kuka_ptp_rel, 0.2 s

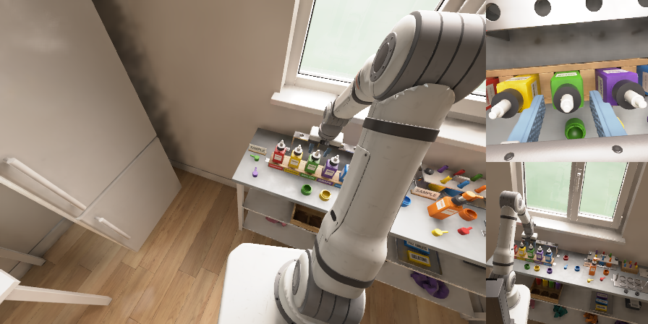R joints 9 26 116 -2 28 7, 557 -87 150, 16 -5 -99, -25 -97 0, 50. Torso joints 526. Base. Camera -2 159 750, 61 7 -79, 12 -99 0

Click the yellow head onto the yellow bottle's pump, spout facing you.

PTP_REL {A1 1.81, A2 -3.31, A3 0.18, A4 1.66, A5 3.34, A6 -5.13}
